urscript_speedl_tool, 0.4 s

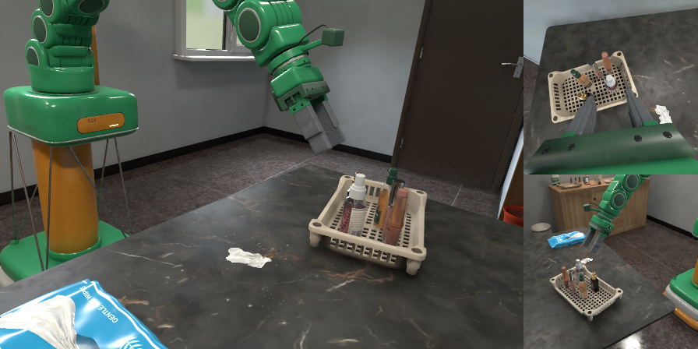R 119 147 567, 51 80 -31, -51 0 -86, 53. Camera 313, 3 35 94, 100 -8 0

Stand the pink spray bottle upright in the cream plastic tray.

speedl(in_tool([0.006, 0.002, -0.049, 0.00, 0.00, 0.00]), a=5)
rq_move(110)
